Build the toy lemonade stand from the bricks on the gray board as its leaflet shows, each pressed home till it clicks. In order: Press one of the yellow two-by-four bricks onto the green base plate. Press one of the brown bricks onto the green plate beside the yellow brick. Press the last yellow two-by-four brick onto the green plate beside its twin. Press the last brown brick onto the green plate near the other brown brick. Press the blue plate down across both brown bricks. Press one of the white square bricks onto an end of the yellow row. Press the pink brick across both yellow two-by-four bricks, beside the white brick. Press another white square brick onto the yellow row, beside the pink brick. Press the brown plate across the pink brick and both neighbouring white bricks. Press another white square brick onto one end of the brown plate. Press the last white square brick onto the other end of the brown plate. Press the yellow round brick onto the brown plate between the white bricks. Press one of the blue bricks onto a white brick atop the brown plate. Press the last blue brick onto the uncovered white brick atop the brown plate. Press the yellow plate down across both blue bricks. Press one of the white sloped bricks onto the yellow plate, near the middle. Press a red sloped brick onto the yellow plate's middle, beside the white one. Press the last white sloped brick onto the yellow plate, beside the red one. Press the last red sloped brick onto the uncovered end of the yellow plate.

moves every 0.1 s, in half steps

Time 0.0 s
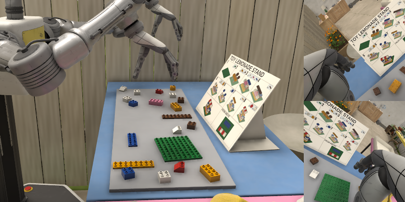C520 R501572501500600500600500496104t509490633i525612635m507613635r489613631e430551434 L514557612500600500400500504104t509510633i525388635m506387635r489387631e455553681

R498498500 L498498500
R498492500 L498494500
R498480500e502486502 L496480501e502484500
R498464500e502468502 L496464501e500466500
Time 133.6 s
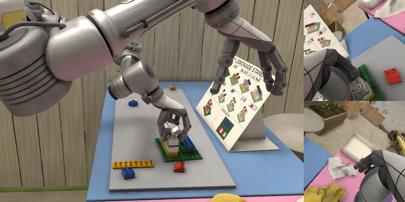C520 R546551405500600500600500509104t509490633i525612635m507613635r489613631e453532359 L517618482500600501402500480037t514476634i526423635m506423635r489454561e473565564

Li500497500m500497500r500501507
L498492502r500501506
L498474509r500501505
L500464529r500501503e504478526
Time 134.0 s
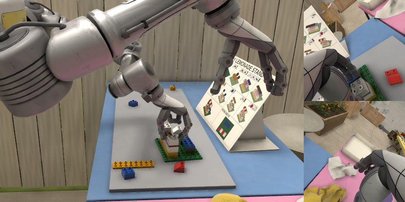C520 R546551405500600500600500509104t509490633i525612635m507613635r489613631e453532359 L518616482500600501402500480043t514479633i526420635m506420635r489456570e473564564

L502466563e496476558
L502474594e486480585
L505484616498498500500e473486602
L506492628e462490609
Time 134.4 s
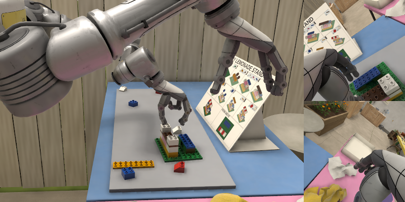C520 R546551405500600500600500509104t509490633i525612635m507613635r489613631e453532359 L519610501500600500402500479043t514479633i526420635m506420635r489457571e470560582

L506496632500498500500e456486606
L506500632t500499501e449482603
L504504632500498502500e443482596
L504504630e440482589
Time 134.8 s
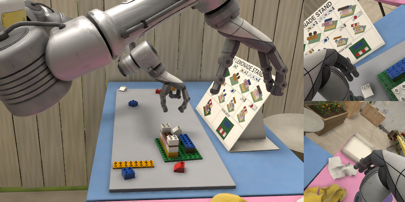C520 R546551405500600500600500509104t509490633i525612635m507613635r489613631e453532359 L520610529500600500402500478042t514478634i526420635m506420635r489457571e458556606

L506504632500496500500e434482584
L506506632e433478576
L506506632e433474568
L506506630500498500500e434472562
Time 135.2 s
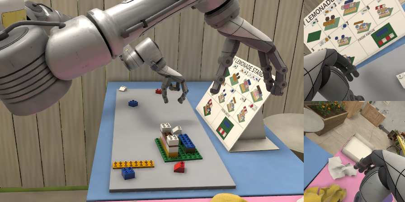C520 R546551405500600500600500509104t509490633i525612635m507613635r489613631e453532359 L522612558500600500403500477042t514478634i526420635m506420635r489457571e443551624

L506508630e436476553
L506508632500498498500e437476547
L504508632e445478537
L504508630500496500500e453480529
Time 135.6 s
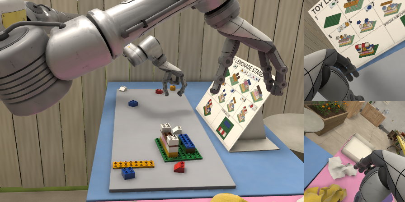C520 R546551406500600500600500509104t509490633i525612635m507613635r489613631e453532359 L524614587500600500403500476042t514478634i526420635m506420635r489457571e429545635

L506510630e458480524
L506510630e467484517
L506510630502498498500e472484514
L506510630
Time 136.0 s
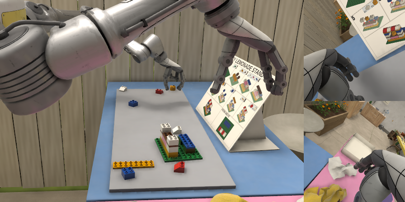C520 R546551406500600500600500509104t509490633i525612635m507613635r489613631e453532359 L526616616500600500403500474042t514478634i526420635m506420635r489457571e420540639

L506510630
L506508628500496500500
L504512628
L504512622
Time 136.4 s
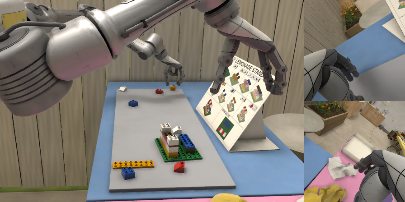C520 R546551406500600500600500509104t509490633i525612635m507613635r489613631e454533359 L528619644499600499404499473042t514478634i526420635m506420635r489457571e419539640

L506512609502498498500
L505512587e528512486
L502514555502498500500
L500512527
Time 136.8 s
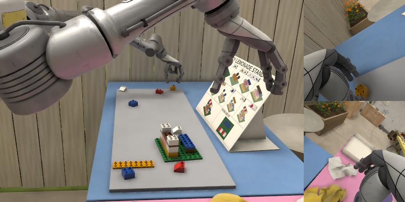C520 R546551406500600500600500508104t509490633i525612635m507613635r489613631e453532359 L529622663500600499404500472042t514478634i526420635m506420635r489457571e423541638

L500508508
hold
hold
hold
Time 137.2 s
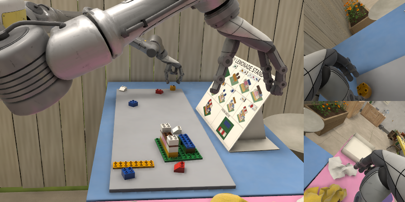C520 R546551406500600500600500509104t509490633i525612635m507613635r489613631e453532359 L529624666500600500404500471042t514478634i526420635m506420635r489457571e424542638

hold
hold
L497498495
L496496493
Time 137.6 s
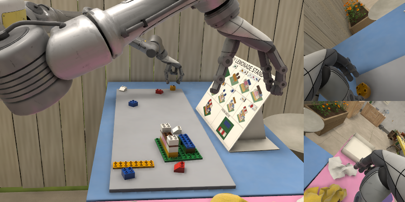C520 R546551406500600500600500508104t509490633i525612635m507613635r489613631e453532359 L529624665500600500404500471042t514478634i526420635m506420635r489457571e424542638

hold
L498498498
hold
hold
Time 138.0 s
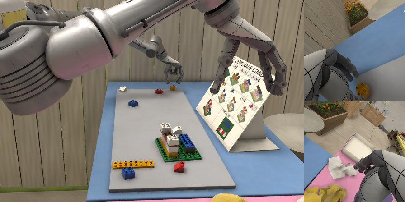C520 R546551406500600500600500508104t509490633i525612635m507613635r489613631e453532359 L529624665500600500404500471042t514478634i526420635m506420635r489457571e423542638

L498506498
L498520498
L498528498
L498526498t500499500
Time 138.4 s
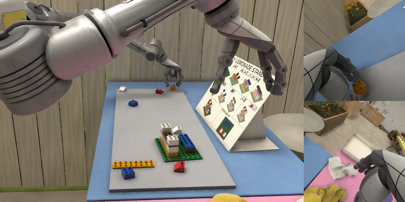C520 R546551406500600500600500509104t509490633i525612635m507613635r489613631e453532359 L529629665500600500404500471042t514478634i526420635m506420635r489457571e424545637

L500516498t501495500i500504500m500503500
L498508498t501492500i500507500m500507500
Lt502490500i500510500m500509500
Li500511500m500510500
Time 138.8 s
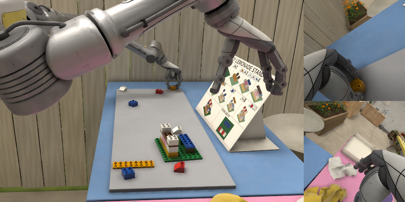C520 R546551406500600500600500509104t509490633i525612635m507613635r489613631e453532359 L529631665500600500404500471028t515471635i526427636m506427635r489457571e425546637

L498498498t500501500i500501500m500504500
Lt501491497i499503498m500502498
Lt502476492i498509496m500507496r500500497
L498490490t504465486i498515495m500513494
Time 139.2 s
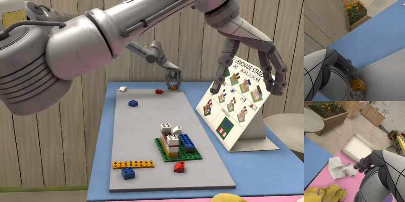C520 R546551406500600500600500508104t509490633i525612635m507613635r489613631e453532359 L529631665500600500404500471025t515469634i526428635m507428635r489457570e425547636

L497474478t504466487i497517495m499515494r500500497
L494464456t503467487i497518495r500500497
L490462428500502500500t503468487i497518494r500500497
L489462402t503468487m500515494r500500497
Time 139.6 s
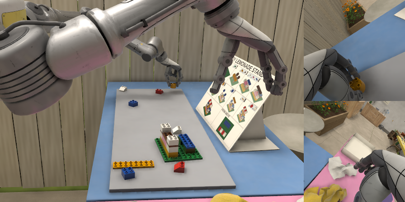C520 R546551406500600500600500509104t509490633i525612635m507613635r489613631e453532359 L528623653500600501404500472023t516467634i526428635m506429634r489457565e421542639

L489462384500502500500t503468487i497519494r500499497e487480507
L489464374t503468487r500499497
L490466371498502500500t503468487r500499497
L488468372498504500500t503468487r500499498
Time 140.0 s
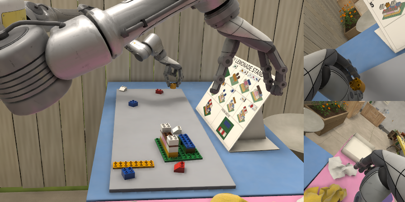C520 R546551406500600500600500508104t509490633i525612635m507613635r489613631e453532359 L526616626501600501404501473023t516468634i525428635m506429634r489455562e418539640

L488468372t503468487
L488470372t503468487r500498499e532502487
L490470371498502502500t503468487e543502480
L490470371498504502500t502468487e548508477
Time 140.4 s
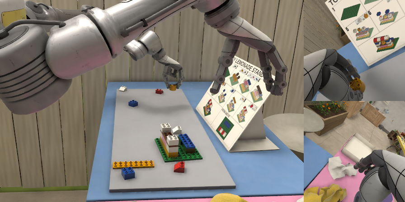C520 R546551406500600500600500508104t509490633i525612635m507613635r489613631e453532359 L524609598500600501403501474023t516468634i525428635m506429634r489453560e423540638

L488472372t502468487e555514472
L488474372498502500500t502468487e560518466
L490472371t502468487e567516459
L488476372500504502500t502468487e571518452
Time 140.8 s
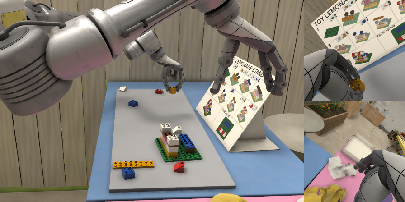C520 R546551406500600500600500508104t509490633i525612635m507613635r489613631e453532359 L521604569501600500403501476023t516468634i525428635m506429634r489453560e434543632

L488478372t502468487e577516442
L488480372t502468487
L488480372500502500500t502468487
L488480372t502468487
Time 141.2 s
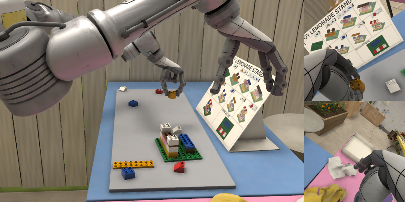C520 R546551405500600500600500508104t509490633i525612635m507613635r489613631e453532359 L519600545500600500403500477023t516468634i525428635m506429634r489453560e451547618

L487484374500502500500t502468487e574510410
L488490372t501468487e571508403
L488494372498504500500t501468487e563514396
L487506374t501468487e554522392
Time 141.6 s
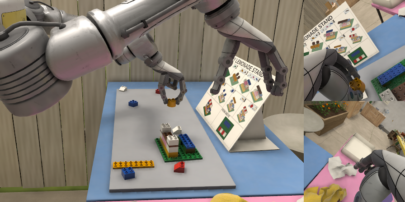C520 R546551405500600500600500508104t509490633i525612635m507613635r489613631e453532359 L517598516500600500402500479023t516468634i525428635m506429634r489453560e466549597

L488522378500502500500t501468487e545524390
L491544402500502500500t501468487e529532408
L492566436t501468487e509544441
L494566471t501468487e499540469
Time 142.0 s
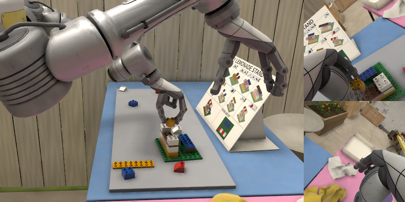C520 R546551405500600500600500508104t509490633i525612635m507613635r489613631e453532359 L515610493499600501402499480023t516468634i525428635m506429634r489453560e473556577

L496548493t501468487e494532491
L498526502t501468487e494520499
L497510503t501468487
Lt500468487
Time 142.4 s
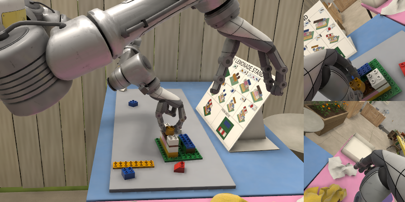C520 R546551405500600500600500509104t509490633i525612635m507613635r489613631e453532359 L515615493500600500402500480023t516468634i525428635m506429634r489453560e472561575

Lt500468487
Lt500468487
Lt500468487
L499498504t500468487
L497498507t500468487
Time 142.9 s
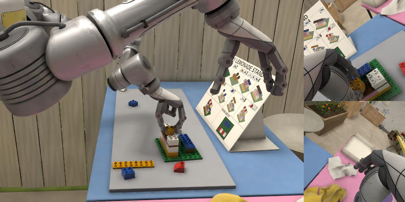C520 R546551405500600500600500508104t509490633i525612635m507613635r489613631e453532359 L515615493500600500402500480023t516468634i525428635m506429634r489453560e472561576

Lt500468487
Lt500468487
L498498502t500468487
Lt500469487
Lt499469487
L494500501497504497500t499469487
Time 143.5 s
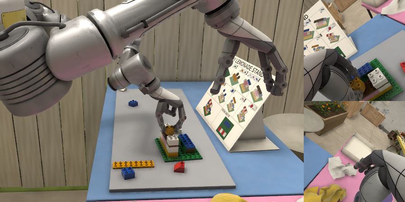C520 R546551405500600500600500509104t509490633i525612635m507613635r489613631e453532359 L515615494500600500402500480023t516468634i525428635m506429634r489453560e472561576

L492500500497508495500t499469487
L492502500497508497500t499469487
L497504503t499469487
L498504502t499469487
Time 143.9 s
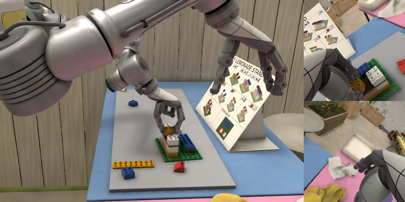C520 R546551405500600500600500509104t509490633i525612635m507613635r489613631e453532359 L514616493502600498401502485023t516468634i525428635m506429634r489453560e471562578

L498504502t499469487
L498506502t499469487
L498506502t499469487
Lt498469487
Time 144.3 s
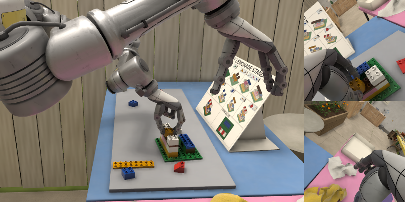C520 R546551405500600500600500508104t509490633i525612635m507613635r489613631e453532359 L514617493502600498401502485023t516468633i525428635m506429634r489453560e471562578

Lt498469488
Lt498469488
Lt498469488
Lt498469487
L498508502t498469487
L497514503t498469488
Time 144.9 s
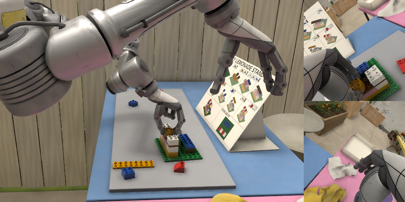C520 R546551405500600500600500509104t509490633i525612635m507613635r489613631e453532359 L514618493502600498401502485023t516468633i525429635m506429634r489453560e470563578

L497518503t498469488
L498520500t498469488
Lt498469488i498518494
Lt503473490i498514496m500511496
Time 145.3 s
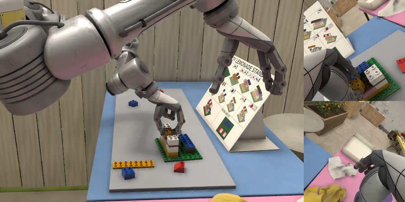C520 R546551405500600500600500509104t509490633i525612635m507613635r489613631e454532359 L514618493503600498401502485023t516468633i526429635m506429634r489453560e470564578

L497510503t501489498i499505499m500505499
L497504503t500501500i499500500m500500501
L498500502i500499500m500499500
L496496501
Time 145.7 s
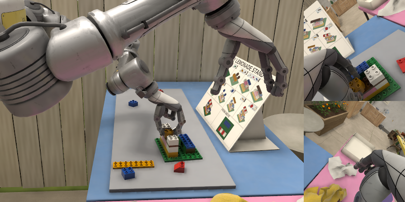C520 R546552405500600500600500508104t509490633i525612635m507613635r489613631e454532359 L515618493502600498401502485027t515471634i525427636m506428635r489453560e470564578

Lt500500499i500499500
Lt500502500i500498500m500498500
Lt499507500i500494500m500493500r500501503
Lt499508501i500493500m501490500r500502506
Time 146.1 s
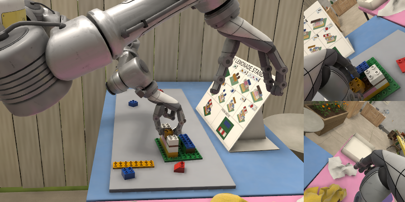C520 R546551405500600500600500508104t509490633i525612635m507613635r489613631e453532359 L514618493502600498401502485032t515473633i526424636m506425635r489454561e470563578

Li500496500m501494501r500503507
L498498502m501499501r500502507
L498490502m500502500e504488501
L497472505r500500503
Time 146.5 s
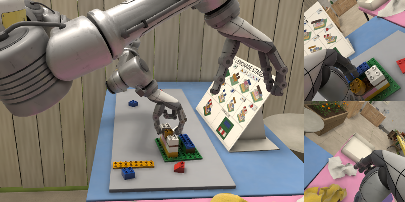C520 R546551405500600500600500508104t509490633i525612635m507613635r489613631e453532359 L514616493502600498401502485043t514479634i526420636m507420635r489457570e471562578

L492458518500502500500t500499500m500501500
L485452544500510500500
L475458573500516502500
L465474600500522502500e455468612
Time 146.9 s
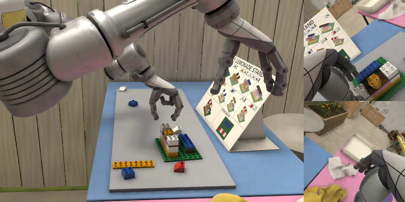C520 R546551405500600500600500509104t509490633i525612635m507613635r489613631e453532359 L511607505502600498400502493042t514478634i526420636m507420635r489456571e468557589

L459492613500526500500e437470622
L458502618500526502500e421474624
L460508615500526502500e409472618
L460512615500526502500e399470610
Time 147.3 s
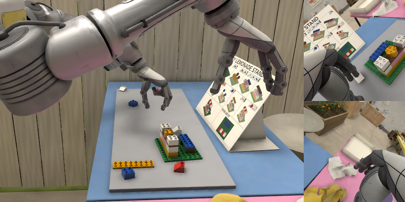C520 R546551405500600500600500509104t509490633i525612635m507613635r489613631e453532359 L502608530501600499401502514042t514478634i526420636m507420635r489456571e452550616

L460514615500526502500e393464599
L460516617500526502500e388454588
L458518618500526502500e387450574
L458520616500526500500e387446562
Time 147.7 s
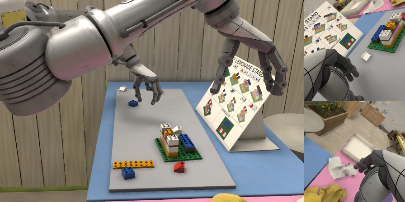C520 R546551406500600500600500509104t509490633i525612635m507613635r489613631e453532359 L494612555501600499406501533042t514478634i526420636m507420635r489456571e427541636

L460520615500526500500
L462520615500526502500
L461524613500526502500
L462524615500526500500
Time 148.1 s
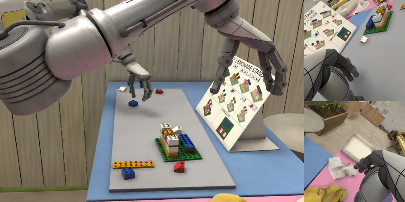C520 R546551406500600500600500508104t509490633i525612635m507613635r489613631e453532359 L486616577500600500413500549042t514478634i526420636m507420635r489456571e405528644

L462524609500524500500
L468522595500520502500
L475522571500516502500
L483520545502510500500
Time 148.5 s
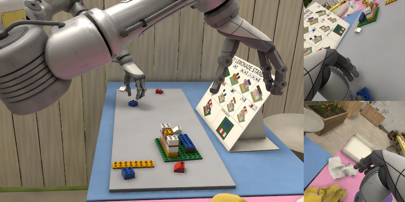C520 R546551406500600500600500508104t509490633i525612635m507613635r489613631e453532359 L479622599501600499423501563042t514478634i526420636m507420635r489456571e397518645

L491514523
L495506507502502502500
hold
hold
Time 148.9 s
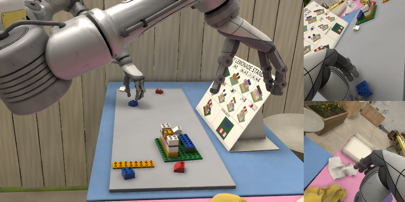C520 R546551406500600500600500509104t509490633i525612635m507613635r489613631e454532359 L478624601500600500423500564042t514478634i526420636m507420635r489456571e397517645

hold
hold
L497498497
L497498495
hold
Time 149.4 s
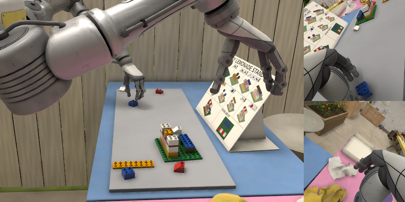C520 R546551406500600500600500509104t509490633i525612635m507613635r489613631e453532359 L478623600500600500423500564042t514478634i526420636m507420635r489456571e397518645

L498500498
hold
hold
L498514498
L498526498
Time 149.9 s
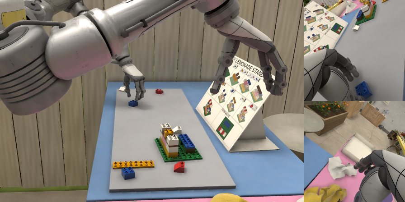C520 R546551406500600500600500508104t509490633i525612635m507613635r489613631e453532359 L478625600500600500423500564042t514478634i526420636m507420635r489456571e398519645

L500528500
L500524498t500498500i500502500m500502500
L498516498t501495500i500506500m500505500
L496506501t501492500i500509500m500509500
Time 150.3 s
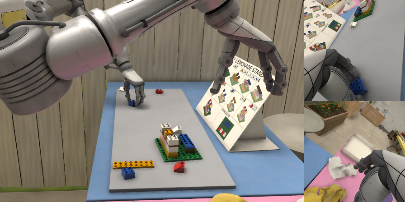C520 R546551406500600500600500509104t509490633i525612635m507613635r489613631e453532359 L479630600500600500423500564038t514476634i526422636m507423635r489456571e399523645

Lt502490500i500511500m500510500
L498500498t501496500i500506500m500505500
Lt500494498i499503498m500503498
Lt502480494i498509497m500508496r500500498
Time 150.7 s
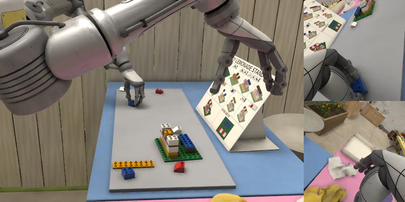C520 R546551406500600500600500508104t509490633i525612635m507613635r489613631e453532359 L479630600500600500423500564028t515473635i526429636m507428636r489456571e399523645

L498498498t504467488i498515495m499514494r500500497
L502484489500502500500t504465486i498517494m499516493r500500497
L505470478500504500500t504465487i498518494m499517493r500500497
L514464454500510500500t503466487r500500497
